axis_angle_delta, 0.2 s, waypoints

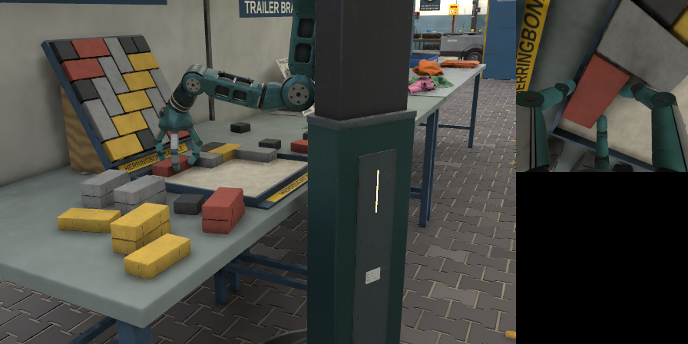R 316 270 36, 2 2 -100, -87 -49 -3, 69, tips 0 -54 152, 33 19 151, -32 19 151. Base. Camera -945 791 414, 81 -50 -29, -53 -85 -2

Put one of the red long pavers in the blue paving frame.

position: 0.1 -0.1 0.2; rotation: 0.64 -0.35 0.68 0.2; gripper: 7.2; thumb: 0.0 -0.1 0.0; index: 0.2 0.1 0.0; middle: -0.1 0.1 0.0
base: 0.0 0.0 0.0
